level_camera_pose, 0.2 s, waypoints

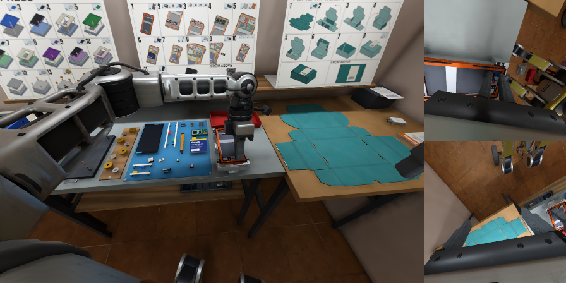R 317 161 98, 0 100 0, -97 0 26, 110. L 84 365 306, 4 95 -30, 9 -31 -95, 16. Base. Head 15 45. Camera 407, 0 71 71, 100 0 0
R579540274500600500403500526110 L521591327504595470509469405016 B500500500 E500500

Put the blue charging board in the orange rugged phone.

R579540275 L521591327504595470509469405013
